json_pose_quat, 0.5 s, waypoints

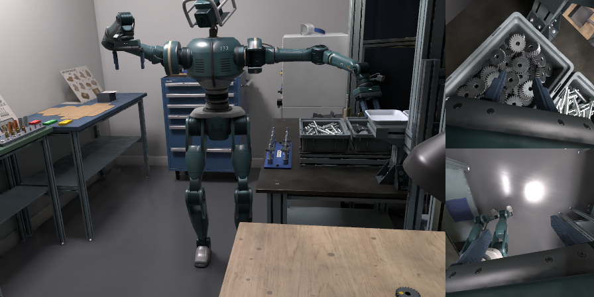R 309 -368 1227, 0 0 -100, 0 -100 0, 110. L 440 708 1002, 46 17 -87, 39 -92 3, 49. Base. Camera 2158 184 1410, -95 -7 -30, -6 100 -4
{"right": {"position": [0.309, -0.368, 1.227], "rotation": [0.000, 1.000, 0.000, 0.000], "gripper": 0.110}, "left": {"position": [0.440, 0.708, 1.002], "rotation": [0.039, -0.947, -0.197, -0.252], "gripper": 0.049}, "base": [0.000, 0.000, 0.000]}

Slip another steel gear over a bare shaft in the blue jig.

{"left": {"position": [0.509, 0.748, 0.969], "rotation": [0.192, -0.844, -0.372, -0.335]}}
